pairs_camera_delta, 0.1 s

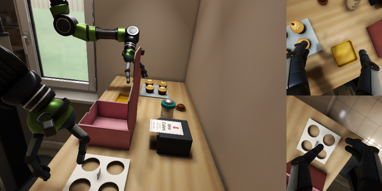R -183 157 383, 10 97 21, -86 19 -47, 55, tips 0 -37 146, 12 36 147, -12 36 147. L -33 -96 887, 28 95 15, -56 29 -78, 126, tips 0 75 145, 12 -74 147, -12 -74 147. Base. Camera 418, 8 -90 -42

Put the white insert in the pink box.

R: position x=+9 y=-3 z=+5 rotation rx=-0.3 ry=+9.1 rz=+5.4 grip=-22 thumb thumb_x=+0 thumb_y=+12 thumb_z=+0 index index_x=+0 index_y=-12 index_z=+0 middle middle_x=+0 middle_y=-12 middle_z=+0 | L: position x=+0 y=+0 z=+0
